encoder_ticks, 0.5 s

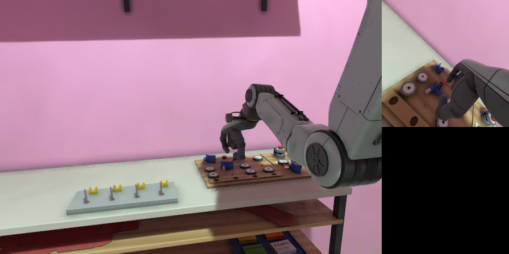R joints 86 14 94 7 -69 -11, 165 -593 60, 1 -4 -100, 25 -97 4, 28, tips 22 24 129, 22 89 131, 8 52 89, -13 48 79. Torso joints 646. Base. Camera 385 254 378, -9 -97 -23, -99 10 -4
3028,2209,3116,2131,1257,1925,28,22,24,129,22,89,131,8,52,89,-13,48,79,646,0,0,2048

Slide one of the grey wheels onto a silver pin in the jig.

3139,2317,2946,2127,1307,1926,28,22,23,129,22,89,131,8,52,90,-13,48,79,646,0,0,2048
